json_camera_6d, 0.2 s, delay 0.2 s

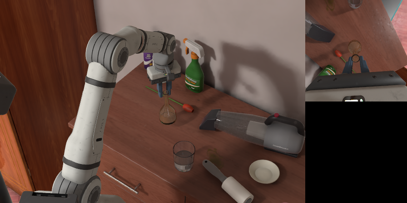R 43 -33 1850, 4 73 69, -94 26 -23, 21. Camera 2227, -4 -73 -69
{"arm": {"position": [0.043, -0.033, 1.850], "rotation": [0.346, 0.636, -0.690, -0.937, 0.262, -0.229], "gripper": 0.021}}

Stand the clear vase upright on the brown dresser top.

{"arm": {"position": [-0.039, -0.017, 1.853], "rotation": [0.347, 0.635, -0.690, -0.937, 0.261, -0.230], "gripper": 0.018}}
